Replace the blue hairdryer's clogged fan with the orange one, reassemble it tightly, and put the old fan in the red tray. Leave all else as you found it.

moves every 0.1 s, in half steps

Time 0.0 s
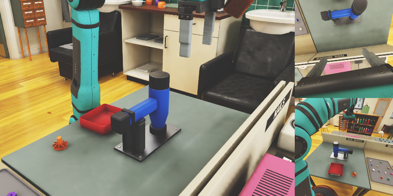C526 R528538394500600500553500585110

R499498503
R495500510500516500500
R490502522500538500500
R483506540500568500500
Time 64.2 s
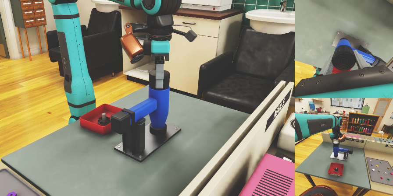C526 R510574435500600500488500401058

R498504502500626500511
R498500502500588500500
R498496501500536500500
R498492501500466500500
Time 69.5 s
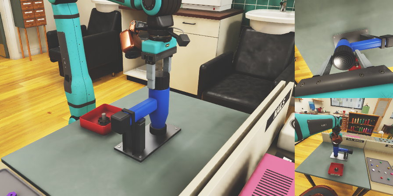C526 R510575435500600500442500418069

R498498501500432500500
R498498501500394500500
R498498501500374500500
R501498502500370500500
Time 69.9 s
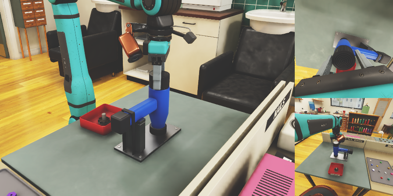C526 R510574435500600500492500400069

R500498502500368500500
R500498502500368500500
R497498501500368500500
R497498501500370500500
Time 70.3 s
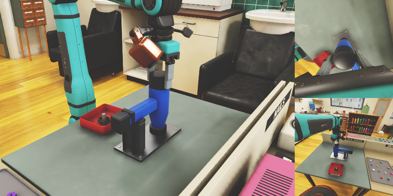C526 R510575435500600500568500427069

R499498501500370500500
R498498501499370498500
R498498501499368498500
R498498502500368498500
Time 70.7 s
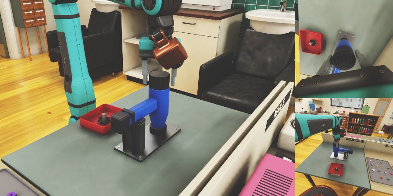C526 R510575435500600500599500489069

R498498502500368500500
R500498502500370500500
R497498501500370500500
R499498502500370500500
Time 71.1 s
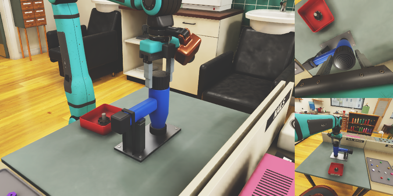C526 R510575435500600500569500572069

R499498501500368500500
R498498501500368500500
R498498501500368500500
R498498500500370500500
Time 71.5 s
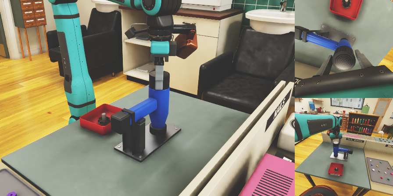C526 R510575435500600499494501600069

R498498502500370500500
R499498502500370500500
R499498502502368501500
R499498502502392501500
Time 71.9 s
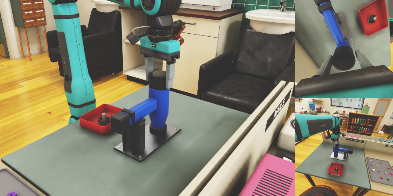C526 R510575435500600500423501564069

R498498501500436500500
hold
hold
R498498501500500500460
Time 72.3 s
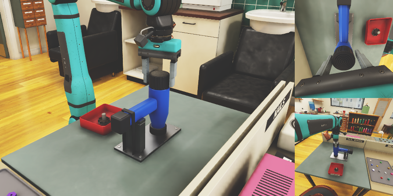C526 R510575435501600500409501540069

R498498501500500500460
R498498501500500500460
R498498501500502500490
R498498501501526502490
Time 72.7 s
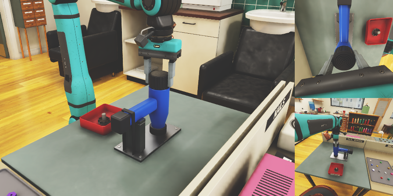C526 R510575435500600500409500540058

R498498501500568500490
R498498501500604500500
R497498502500624500500
R497498503500630500500
